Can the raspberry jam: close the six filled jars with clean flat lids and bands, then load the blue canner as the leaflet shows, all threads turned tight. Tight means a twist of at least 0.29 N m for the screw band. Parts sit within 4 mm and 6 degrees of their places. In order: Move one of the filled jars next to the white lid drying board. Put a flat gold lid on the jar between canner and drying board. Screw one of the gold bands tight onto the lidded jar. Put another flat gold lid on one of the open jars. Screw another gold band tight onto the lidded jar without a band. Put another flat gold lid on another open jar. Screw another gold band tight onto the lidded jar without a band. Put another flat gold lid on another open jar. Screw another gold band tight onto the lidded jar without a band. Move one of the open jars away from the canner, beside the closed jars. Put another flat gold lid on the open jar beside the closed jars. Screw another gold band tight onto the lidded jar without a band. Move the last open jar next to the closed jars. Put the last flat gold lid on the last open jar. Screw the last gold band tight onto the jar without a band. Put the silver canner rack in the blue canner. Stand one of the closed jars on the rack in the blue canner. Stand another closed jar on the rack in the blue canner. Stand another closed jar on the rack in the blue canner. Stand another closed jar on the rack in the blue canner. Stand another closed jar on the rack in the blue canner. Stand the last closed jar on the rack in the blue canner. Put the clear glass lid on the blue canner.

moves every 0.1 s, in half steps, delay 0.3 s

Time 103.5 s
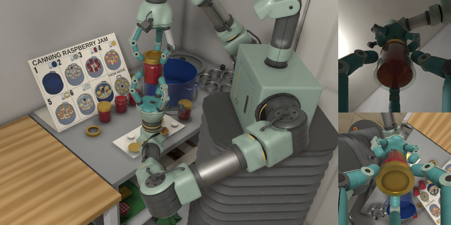C536 R495608468500600500425500566052t500467646i530518646m470518646e518570531 L495624468500400500539500592056t500536646i531482646m468481646e505668400

Lt500487496i486509494m517510494
R504496504 Lt500483494i481511492m521512492
Lt500484495
R504496504 Lm519511493
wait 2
R504498501500522500500t500517494i476487490m525487489
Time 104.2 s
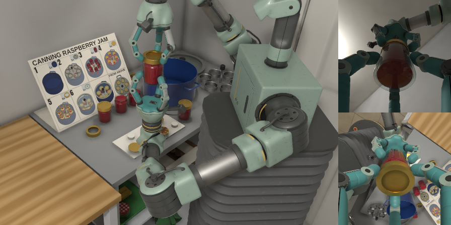C536 R495608468500600500425500567052t500467646i530518646m470518646e518570531 L495624468500400500539500592051t500533646i528484646m470482646e505668400

R503498503500550500500i475487489m526487489
R503500503500584500500t500518494i474487489
R504500504500608500500
R504500504500622500500
R506500503500628500500
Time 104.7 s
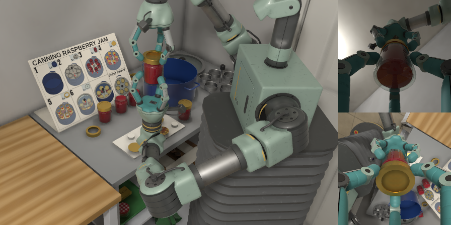C536 R495608468500600500439500579052t500467646i530517646m471518646e518570531 L495624468500400500539500592051t500533646i528483646m470482646e505668400

R504500501500628500500
R504500501500628500500
R503498503500628500500
R503498503501628499500
